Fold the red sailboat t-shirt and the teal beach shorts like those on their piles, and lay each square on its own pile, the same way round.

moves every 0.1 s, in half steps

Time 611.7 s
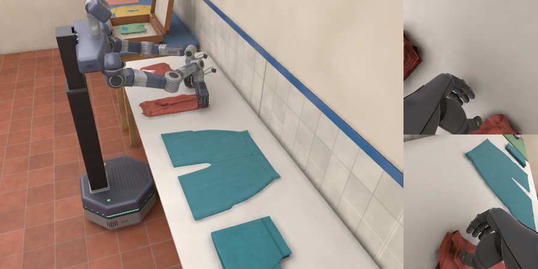C538 R503799714496599511532511406035t515522624i521572625m504572625r488573622l472574610e457736667 L486796761519581445526441423035t515479624i521428625m504428625r487428622l472426609e408744789

R494514498499500497500e499500508
R494514498496500499500
R495512496
R495512496498500499500
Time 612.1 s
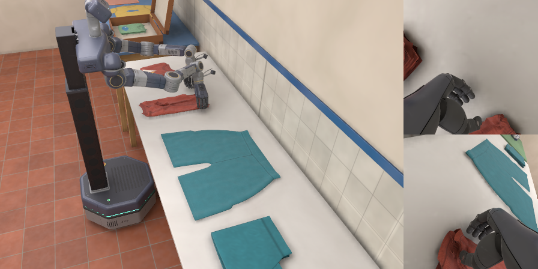C538 R502802714497600509532509406035t515522624i521572625m504572625r488573622l472574610e457736668 L486796761519581445526441423035t515479624i521428625m504428625r487428622l472426609e408744789

R497512497498500499500
R496510499498500499500
hold
Rr500497500l500498500
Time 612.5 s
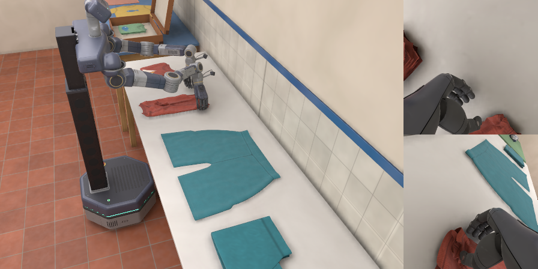C538 R502803714498600507532508406035t515521624i521572625m504572625r488573622l472574610e457737669 L486796761519581445526441423035t515479624i521428625m504428625r487428622l472426609e408744789

Rt500505500i500498500m500499500r500494500l500495500
R496504501t501511498i500495499m500497499
R495504503t501516497i500493499m500496499
Rt501512497m500496499r500498500l500498500
